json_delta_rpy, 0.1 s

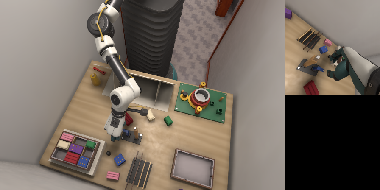R 286 -763 158, -8 8 -99, 23 -97 -9, 35, tips 15 22 124, 24 71 126, 7 71 126, -10 40 66, -22 39 59. Base. Camera 491 -865 953, -25 36 -90, 82 57 -1

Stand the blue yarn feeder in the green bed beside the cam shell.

{"arm": {"position": {"x": 0.1, "y": 6.7, "z": -7.3}, "rotation": {"roll": 1.0, "pitch": -0.8, "yaw": 0.4}}}
